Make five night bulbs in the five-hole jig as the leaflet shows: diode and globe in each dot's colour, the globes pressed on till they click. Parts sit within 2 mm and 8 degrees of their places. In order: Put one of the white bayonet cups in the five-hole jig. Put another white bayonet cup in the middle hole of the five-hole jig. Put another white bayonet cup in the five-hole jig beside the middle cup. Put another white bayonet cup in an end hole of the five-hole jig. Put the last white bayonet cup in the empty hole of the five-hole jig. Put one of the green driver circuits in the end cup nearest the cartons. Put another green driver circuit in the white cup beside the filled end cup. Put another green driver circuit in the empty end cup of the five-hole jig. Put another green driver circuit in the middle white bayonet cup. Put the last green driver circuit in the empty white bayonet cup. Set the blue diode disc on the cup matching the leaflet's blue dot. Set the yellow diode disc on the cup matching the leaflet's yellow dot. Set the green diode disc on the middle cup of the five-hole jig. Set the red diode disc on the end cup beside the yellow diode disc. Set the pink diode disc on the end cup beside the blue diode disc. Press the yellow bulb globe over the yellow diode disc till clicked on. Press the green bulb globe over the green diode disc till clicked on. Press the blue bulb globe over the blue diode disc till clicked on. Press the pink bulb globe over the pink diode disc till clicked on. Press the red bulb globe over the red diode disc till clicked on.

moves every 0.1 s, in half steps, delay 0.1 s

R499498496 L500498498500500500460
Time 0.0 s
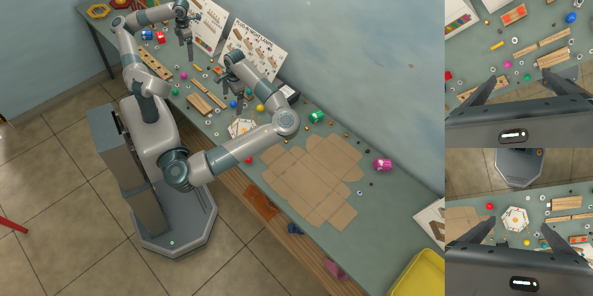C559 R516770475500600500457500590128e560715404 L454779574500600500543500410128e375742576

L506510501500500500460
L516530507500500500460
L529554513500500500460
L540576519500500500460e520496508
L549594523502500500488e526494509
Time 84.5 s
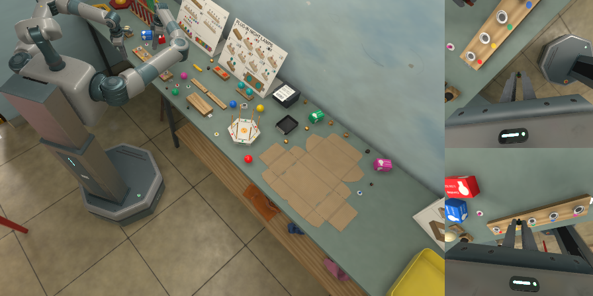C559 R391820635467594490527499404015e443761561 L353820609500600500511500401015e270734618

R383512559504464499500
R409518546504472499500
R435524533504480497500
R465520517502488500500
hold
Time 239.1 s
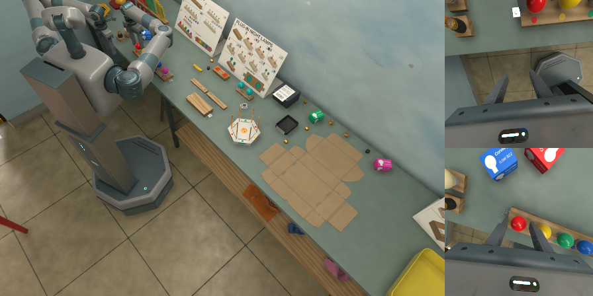C559 R366827647500600500581500441059e424760585 L325824630500600500570500429059e243738633

R514434404
R516448381500500500511
R517460368
R519464364
R518468362e569478468
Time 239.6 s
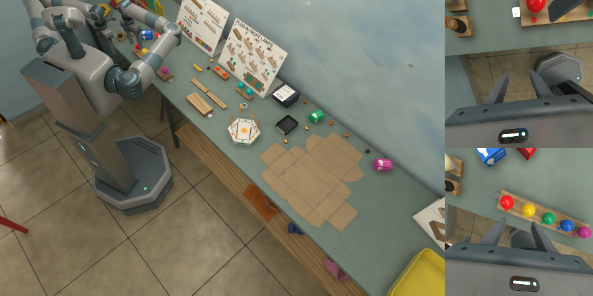C559 R368814629500600501581501441070e439755581 L325824630500600500570500429059e243738633

R518472360e561464470
R518476362e556464471
R517482368
R515486389
R512490412
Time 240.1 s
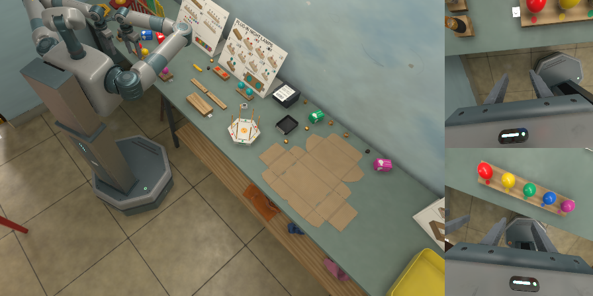C559 R373808600500600502581501441070e453749574 L325824630500600500570500429059e243738633

R507494444
hold
hold
hold
hold
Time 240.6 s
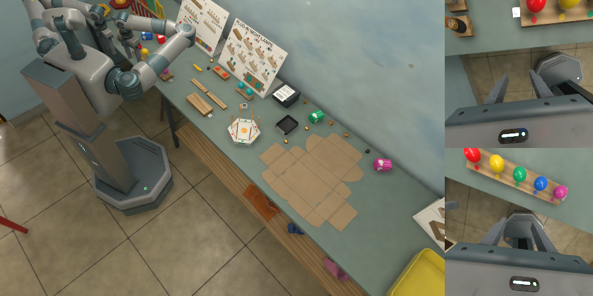C559 R374807589500600501581500441070e457749572 L325824630500600500570500429059e242738633

hold
hold
hold
hold
hold
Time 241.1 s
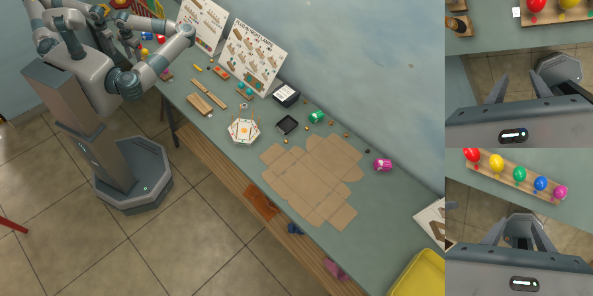C559 R374807589500600500581500441070e457749572 L325824630500600500570500429059e243738633

hold
hold
hold
hold
hold
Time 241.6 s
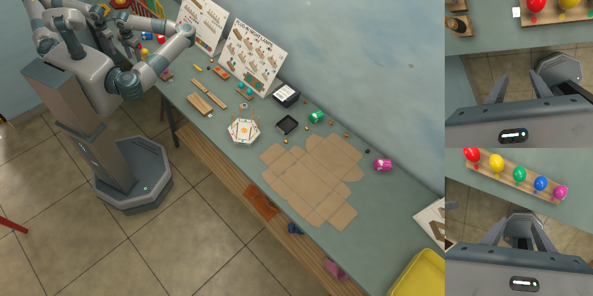C559 R374807589500600500581500441070e457749572 L325824630500600500570500429059e243738633

done
